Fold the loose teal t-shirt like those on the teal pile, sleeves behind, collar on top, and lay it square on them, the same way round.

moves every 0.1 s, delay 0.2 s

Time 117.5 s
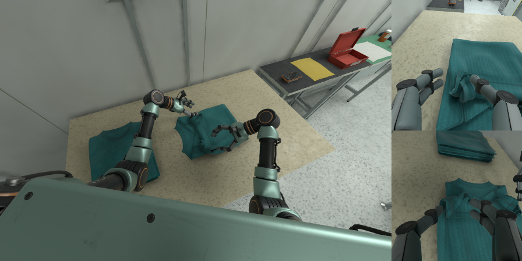C558 R528642326427568499472471592050t500466646i512533647m488533647e559626251 L497642374568567530540500408050t500534646i512467647m488467647e447621280 E509557

R506488503503501499500 L500487499497500508500
R504491502502501499500 L500491499498500505500
R502495500 L500495499499500503500
R500498499501500500500
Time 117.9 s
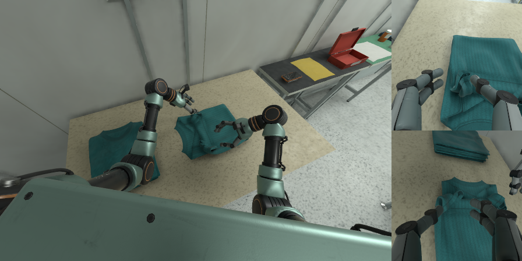C558 R530638328428570504474468591050t500466646i512533647m488533647e561626252 L497638374560575527540500408050t500534646i512467647m488467647e451619284 E509557

R500499499
hold
hold
B505495498
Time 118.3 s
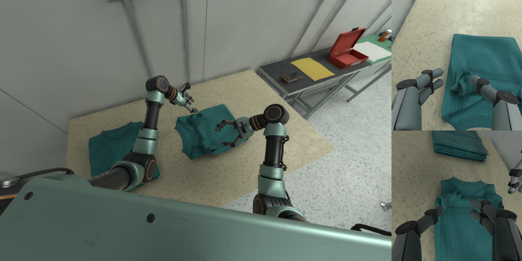C558 R530637328428570505474467591050t500466646i512533647m488533647e561626252 L497637374559577526540500408050t500534646i512467647m488467647e452618285 E509557

B514486494
B525475490
B534466487
B539461485
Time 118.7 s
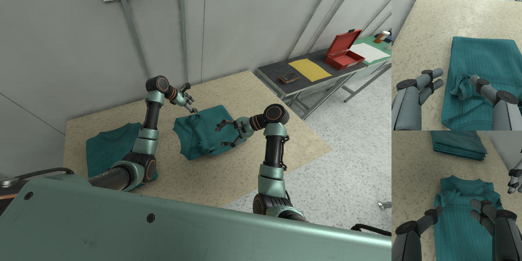C558 R531637329429570505474467591050t500466646i512533647m488533647e561626253 L498637375559576526540500408050t500534646i512467647m488467647e451619285 E509557

B539461485
B534465486
B526473489
L496497495500500499500 B516484493
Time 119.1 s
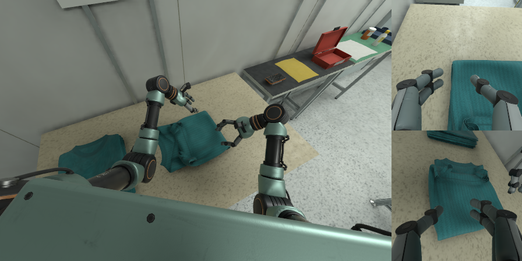C558 R530637328428569504474467591050t500466646i512533647m488533647e558626250 L497637374558577526540500408050t500534646i512467647m488467647e448618282 E508557

L497498497
hold
hold
hold
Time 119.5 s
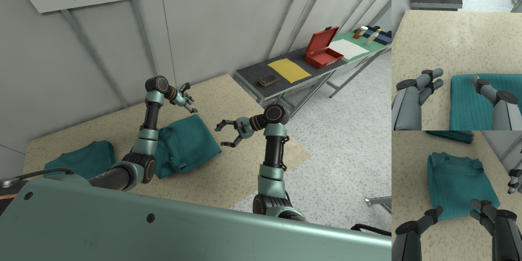C558 R530637328428570505474467591050t500466646i512533647m488533647e561626252 L497637374559576526540500408050t500534646i512467647m488467647e452619284 E508557

hold
hold
hold
hold
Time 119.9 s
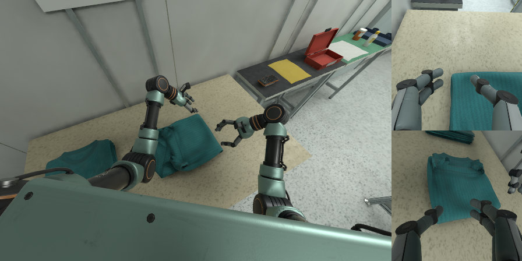C558 R530637328428570504474467591050t500466646i512533647m488533647e561626252 L497637374559577526540500408050t500534646i512467647m488467647e451618285 E509557

hold
hold
hold
Lt500507501i500493501m500493501
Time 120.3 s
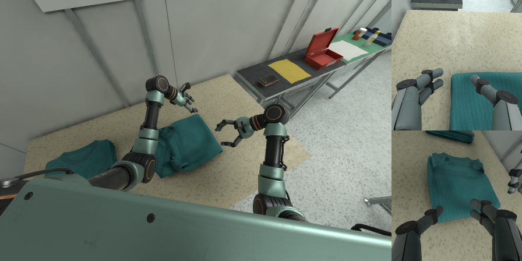C558 R530637328428570505474467591050t500466646i512533647m488533647e562626252 L497637374559576526540500408050t500534646i512467647m488467647e452618285 E509557

Lt500529500i500471500m500471500
Lt500552491i500451493m500451493
Lt500556482i500446486m500447486
Lt500542481i500455481m500455481
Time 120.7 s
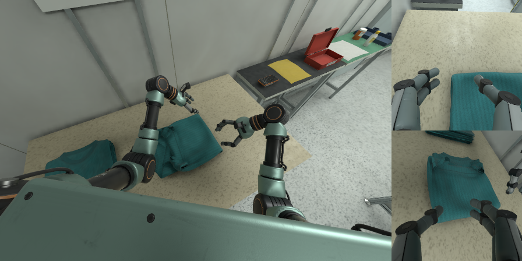C558 R530637328428570505474467591050t500466646i512533647m488533647e561626252 L497637374559577526540500408098t500559647i512443648m488443648e452618285 E509557

Lt500523485m500472484
Li500487491
Lt500505495i500495496m500495496
hold
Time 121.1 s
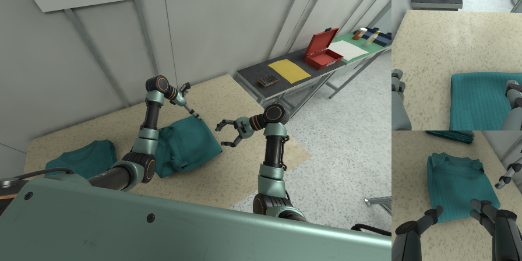C558 R530637328428570505474467591050t500466646i512533647m488533647e561626252 L497637374559577526540500408126t500596631i512400630m488399630e452618285 E509557

Lt500503497
Lt500502498
L499499495
L498500491
L497502483500499501500
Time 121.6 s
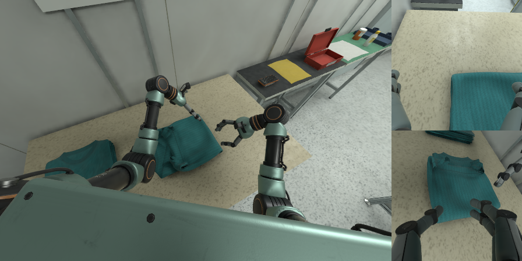C558 R530637328428570505474467591050t500466646i512533647m488533647e561626252 L497637374559577526540500408126t500602626i512399630m488398629e451619284 E509557

L496503476
L496504472499499501500
L496505470499499502500
L496506470499499502500
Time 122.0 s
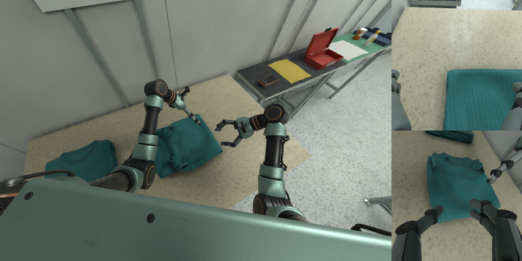C558 R530637328428570504474467591050t500466646i512533647m488533647e561626252 L496638367558577526541500409126t500601626i512399630m488398629e451623276 E509557

L497507470499499501500
L498510469499499501500
L499511470499499502500
L499513471499499502500
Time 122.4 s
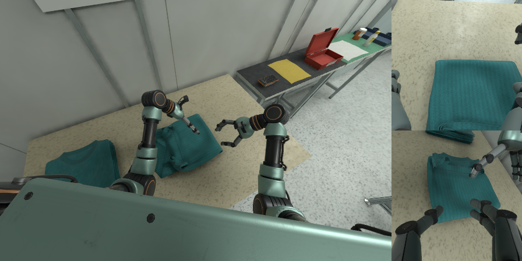C558 R530637328428570504474467591050t500466646i512533647m488533647e561626253 L494642354556579526543500410126t500601626i512399630m488398629e453627264 E509557

L499514472499499501500
L498517475500499501500
L496520478500499502500
L494521483499499502500
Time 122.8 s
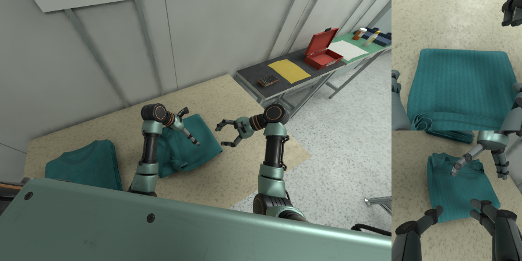C558 R530637328428570504474467591050t500466646i512533647m488533647e561626253 L494648342553580526545500410126t500601626i512399630m488398629e455629251 E509557

L492520487499499501500
L493516491499499501500
L495511493
L496505496
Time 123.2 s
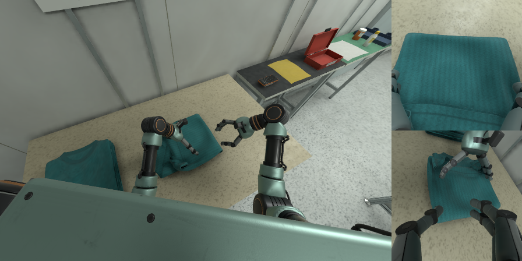C558 R530637328428570505474467591050t500466646i512533647m488533647e561626253 L491657335551582526546500411126t500601626i512399630m488398629e453630243 E509557

L495501496
L492500495500500501500
L488500494
L485499492499500501500
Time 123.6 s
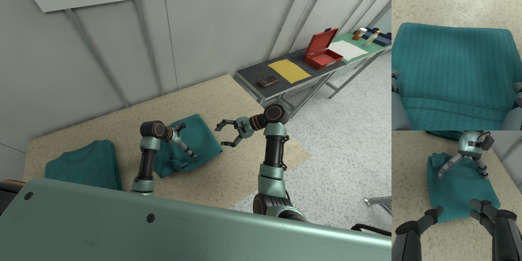C558 R530637328428570505474467591050t500466646i512533647m488533647e561626253 L489659334551582526546500411126t500601626i512399630m488398629e451630242 E509557

L483499490499500501500
L482499490499500502500
L482499490
L483500490499500502500
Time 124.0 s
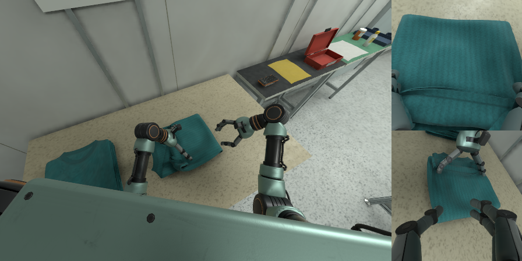C558 R530637328428570505474467591050t500466646i512533647m488533647e561626253 L482659330549584525546500411126t500601626i512399630m488398629e442630239 E509557

L482500490
L482499490499500502500
L482499490
L482500490499500502500
